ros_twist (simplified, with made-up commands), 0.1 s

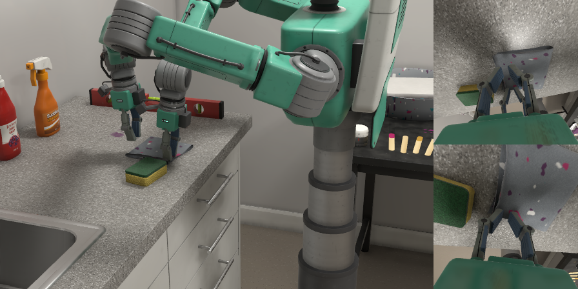R 409 112 932, 11 -4 -99, -7 -100 4, 13. L 513 106 969, -10 -3 -99, -6 -100 4, 13. Base. Camera -242 1584 1628, 31 -87 -39, -94 -33 -2

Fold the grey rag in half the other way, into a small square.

right_twist: {linear: {x: -0.007, y: 0.001, z: 0.107}, angular: {x: 0.00, y: 0.00, z: 0.00}}
right_gripper: {position: 0.013}
left_twist: {linear: {x: 0.000, y: 0.000, z: 0.000}, angular: {x: 0.00, y: 0.00, z: 0.00}}
left_gripper: {position: 0.012}
cmd_vel: {linear: {x: 0.000, y: 0.000}, angular: {z: 0.00}}
